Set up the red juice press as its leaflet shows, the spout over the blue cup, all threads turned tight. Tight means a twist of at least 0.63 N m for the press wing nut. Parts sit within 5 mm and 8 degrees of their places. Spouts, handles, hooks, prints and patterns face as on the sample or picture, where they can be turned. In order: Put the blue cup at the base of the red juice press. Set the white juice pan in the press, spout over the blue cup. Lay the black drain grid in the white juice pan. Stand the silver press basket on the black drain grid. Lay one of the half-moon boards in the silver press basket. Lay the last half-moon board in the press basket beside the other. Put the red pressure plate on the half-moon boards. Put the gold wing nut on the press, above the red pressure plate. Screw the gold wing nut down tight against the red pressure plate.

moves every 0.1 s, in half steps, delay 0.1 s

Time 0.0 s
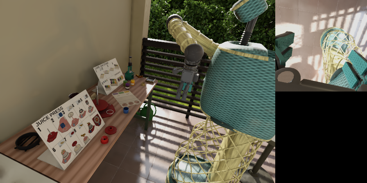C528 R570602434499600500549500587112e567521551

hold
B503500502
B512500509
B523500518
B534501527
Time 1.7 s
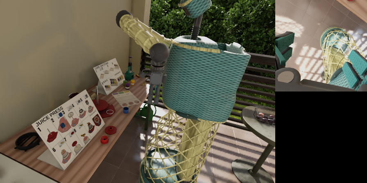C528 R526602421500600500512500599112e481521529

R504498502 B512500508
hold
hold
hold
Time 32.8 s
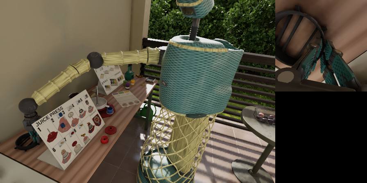C528 R361688425500600499599500514009e432588513

hold
R500492500
R500480500
R500468512
R499462528
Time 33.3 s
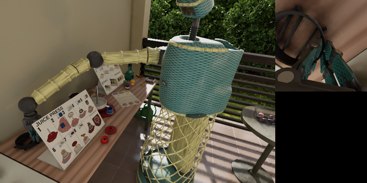C528 R361685425500600499599501514009e432587513

R497454553500502500500
R498442577
R504434593501502498500
R511428602501504498500
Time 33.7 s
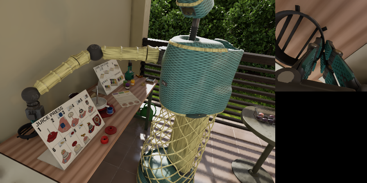C528 R361675438499600499599501513009e430578526

R516428605501504498500
R520428606501504498500
R527430605501504498500
R535432605501504498500
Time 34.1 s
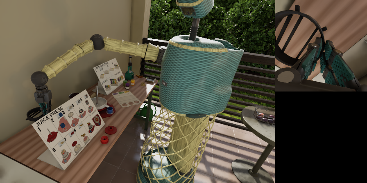C528 R364659461499600500600501510009e429565551

R544434602501504498500
R551436599501504498500
R557438596501504498500
R567442593501504498500
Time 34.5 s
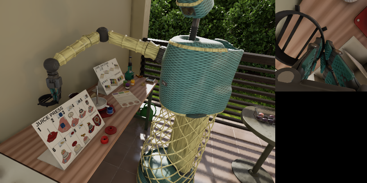C528 R374646482499600500600501507009e435554577

R574444588501506498500e547482611
R581448585
R589452581502504497500
R596456573502504497500
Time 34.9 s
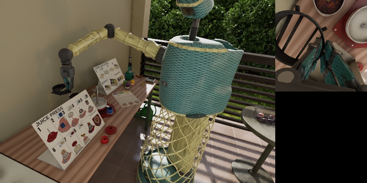C528 R390634501498600499600502503009e445550601

R603464566501504498500
R610468559501504498500
R614476552501504498500e557520582
R618484545501504498500e553528572
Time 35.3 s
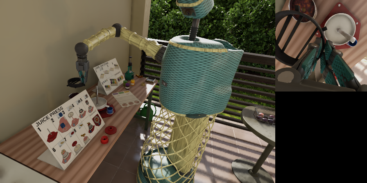C528 R413627515499600499600501500009e458549622

R618494535
R615502524502502497500
R597512515
R567522507501502498500
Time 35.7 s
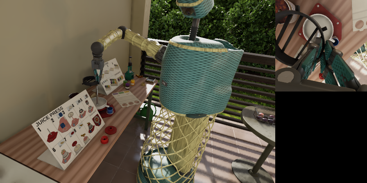C528 R437626522499600500600501498009e469555636

R537540502
R513558501
R503574499
R501588498
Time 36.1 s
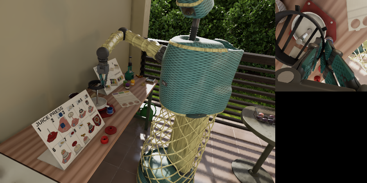C528 R444637523500600500600500497009e470558638

R501594498e483526489
R500594500e483528489
R500580500
R500560500
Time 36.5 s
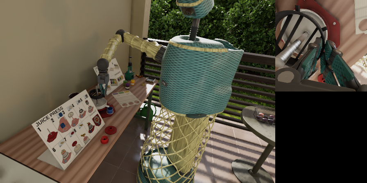C528 R444657523500600500600500497009e466563635

R503534499
R503512499
hold
R501500498
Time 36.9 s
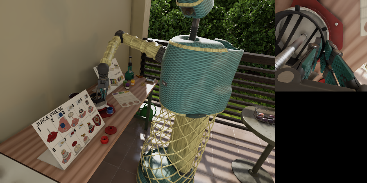C528 R444663523499600500600501497009e464565634

hold
hold
R501510498
R500520496497500501500
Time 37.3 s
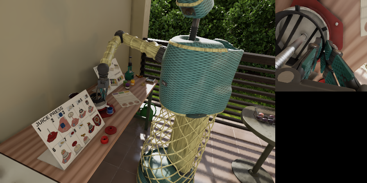C528 R444664523500600500600500497009e464565633

R499524494
R499522497
R500524500500498500500
R500526500
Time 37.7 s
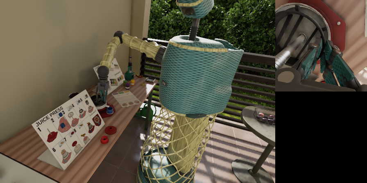C528 R444669522500600499600500498009e463566632

R501522498
R501516498
R500508500
hold
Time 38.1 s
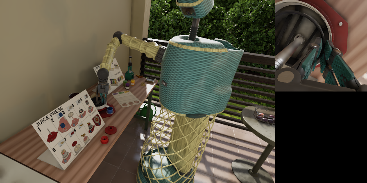C528 R443674522500600499600500498009e461567631

hold
R503500499
R501500498500500500513
hold
hold
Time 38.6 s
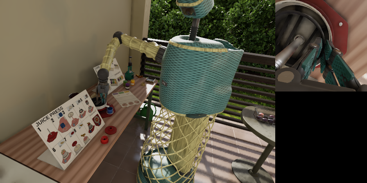C528 R443674522500600499600500498012e461567631

hold
R503498499
R503484499
R500464500500500500508
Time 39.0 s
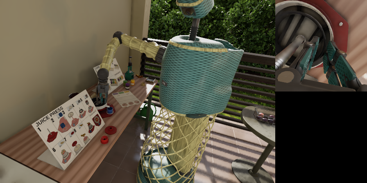C528 R443674522500600499600500498022e461567631

R498432499
R499408497e524484525
R498390496e523480520
R496380495e521474516
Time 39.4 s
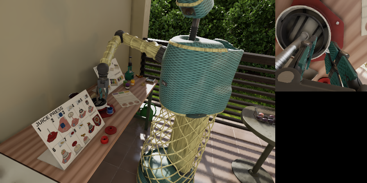C528 R443660522500600499600500498030e465564634

R494376494e519466512
R491376492e513466506
R488376490503498499500e503464495
R483378489
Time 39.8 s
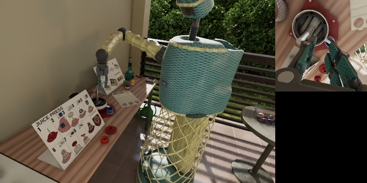C528 R442634521500600498600500498030e470558637

R478380486
R470382483
R458398480
R446420480
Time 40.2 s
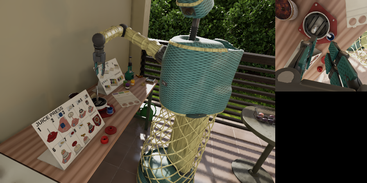C528 R437609519500600499600500499030e469549635

R439460484
R434498491500498500500
R429542500
R426572507e478526486
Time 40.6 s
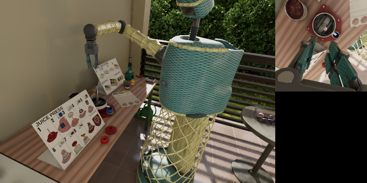C528 R425599516500600499600500500030e466543629

R430594517
R437604521
R446608529
R452608534501498503500
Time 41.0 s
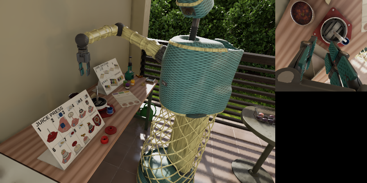C528 R410617519501600500600499500030e462549626

R456610538
R462610540
R468604539e495540504
R475594536e497538505
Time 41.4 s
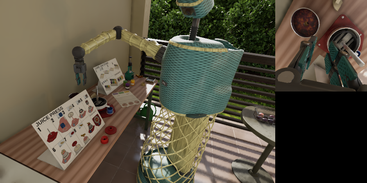C528 R400640527501600500600499501030e460556627

R485572526
R493548515
R500522504
hold
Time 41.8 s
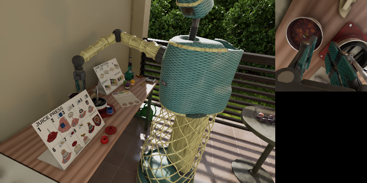C528 R396656533500600500600500501030e459562627

hold
hold
R501518498
R500538496
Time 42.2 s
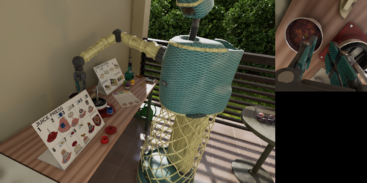C528 R396657533500600500600500501030e459562627

R500554496
R500560496500498500500
R501550498
R501534498500500500500
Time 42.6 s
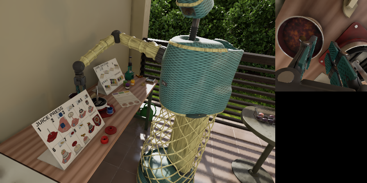C528 R396668532500600500600500502030e457564625

R503516499
hold
hold
hold
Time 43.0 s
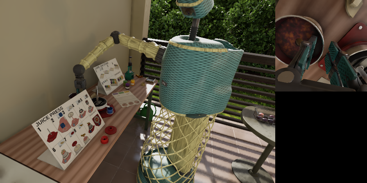C528 R396673532500600500600500502030e456565624

R501498498500500500470
hold
hold
hold
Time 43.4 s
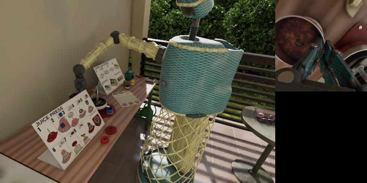C528 R396673532500600500600500502008e456565624

R500496500
R501486498
R501470498
R507446497
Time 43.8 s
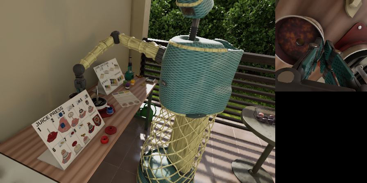C528 R396672532501600500600499502008e456565624

R515426495
R523406493500500504500e527482529
R528394494e528484530
R532392494500500504500
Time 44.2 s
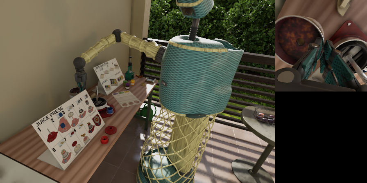C528 R399656532501600500600499501008e459562627

R536396492
R540398490500498504500
R543398489
R546400491501500506500
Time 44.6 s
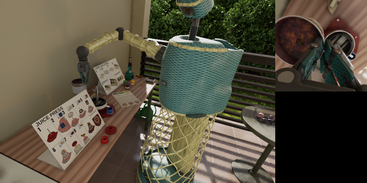C528 R407635530499600500600501502008e465558633

R550404489
R555412488
R558422487
R551446490
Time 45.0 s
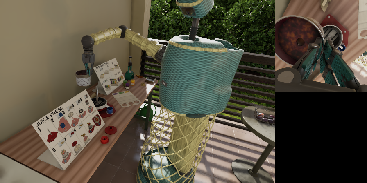C528 R418616528498600500600502502008e470553636

R540468493
R522486495
Re501508503
hold
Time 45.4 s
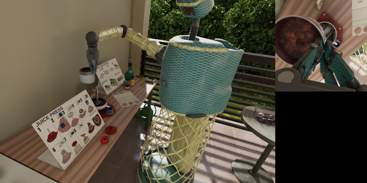C528 R425611527498600500600502502008e472552638

hold
R502492497500500504500
hold
R512494496500500504500
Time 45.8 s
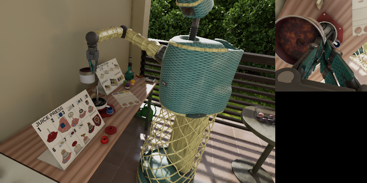C528 R425611527498600500600502502008e471553638

R526496493500500504500
R548496488501500506500
R570498480
R573500478500500504500
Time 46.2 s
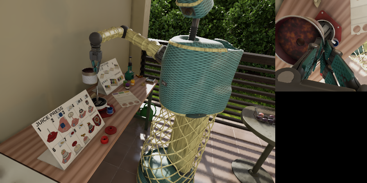C528 R432611525496600501600504501008e472553639

R561504482
R537512490
R517522496
R504524498
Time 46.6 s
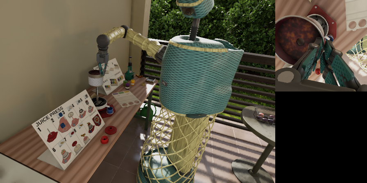C528 R443614522495600500600505502008e473553639

R501522498
R503526499
R503540499
R501556498
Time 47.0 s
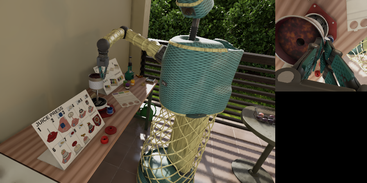C528 R443621522496600500600504502008e472555639

R500566500
R502572501
R503574499
R503574499e488522492
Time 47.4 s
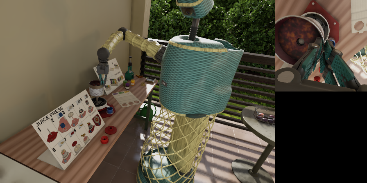C528 R443637522496600500600504502008e470558638

R501574498e487522491
R503566499e488518492
R503546499
R501530498
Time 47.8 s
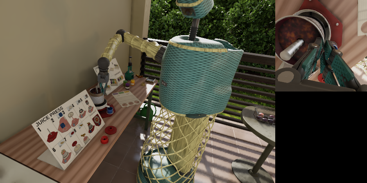C528 R443654522496600500600504502008e467562636

R501520498
R501510498
hold
R503498499
